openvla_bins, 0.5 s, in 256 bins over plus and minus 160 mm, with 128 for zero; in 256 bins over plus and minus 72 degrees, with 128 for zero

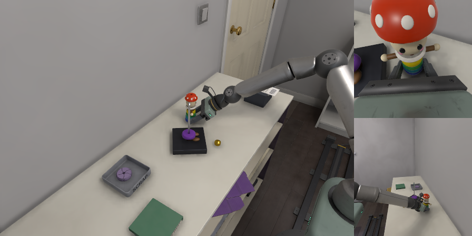R 68 -3 1090, -77 44 46, 11 -62 77, 52. Camera 701, -2 -78 -63

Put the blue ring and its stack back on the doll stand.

127 81 88 128 128 128 99
